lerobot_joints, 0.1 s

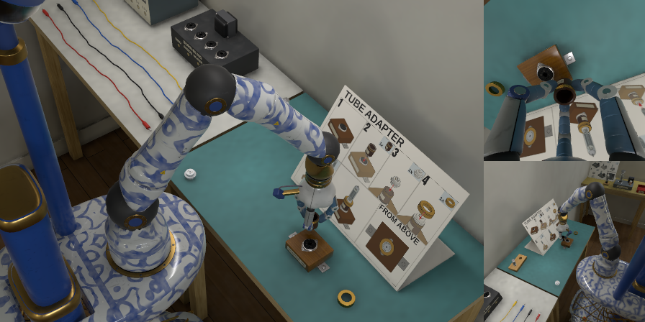R joints 21 26 1 114 -1 41 -56, 449 -141 82, -1 0 -100, 81 59 -1, 26, tips 0 -21 146, 19 11 146, -18 10 146. Torso joints 527. Base. Camera -247 -885 1423, 37 55 -75, 84 -55 0
{"j1.pos": 20.6, "j2.pos": 25.6, "j3.pos": 0.9, "j4.pos": 113.7, "j5.pos": -0.7, "j6.pos": 41.4, "j7.pos": -55.6, "grip.pos": 18, "thumb_x.pos": 0.0, "thumb_y.pos": -20.8, "thumb_z.pos": 145.9, "index_x.pos": 18.8, "index_y.pos": 10.5, "index_z.pos": 146.1, "middle_x.pos": -17.5, "middle_y.pos": 10.5, "middle_z.pos": 145.9, "t1.pos": 526.5, "forward.pos": 0.0, "left.pos": 0.0, "turn_left.pos": 0.0}

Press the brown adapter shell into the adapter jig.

{"j1.pos": 21.5, "j2.pos": 24.3, "j3.pos": -1.3, "j4.pos": 115.0, "j5.pos": 0.8, "j6.pos": 41.3, "j7.pos": -51.1, "grip.pos": 8, "thumb_x.pos": 0.0, "thumb_y.pos": -5.1, "thumb_z.pos": 138.2, "index_x.pos": -2.1, "index_y.pos": -0.8, "index_z.pos": 134.1, "middle_x.pos": 2.4, "middle_y.pos": -1.5, "middle_z.pos": 133.7, "t1.pos": 526.5, "forward.pos": 0.2, "left.pos": 0.0, "turn_left.pos": 0.0}
